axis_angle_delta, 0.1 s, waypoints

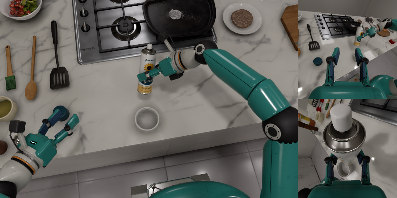R 595 83 141, 15 73 -66, 55 -62 -56, 51. L 433 329 287, 75 -53 -40, -47 -85 26, 45. Camera 200 142 954, 35 -6 -94, -17 -98 0

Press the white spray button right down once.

right position: -0.5 -0.1 0.5; rotation: -0.04 -0.69 0.72 9.8; gripper: 4.1
left position: 1.8 -3.3 0.3; rotation: 0.42 -0.06 -0.90 7.7; gripper: 1.1
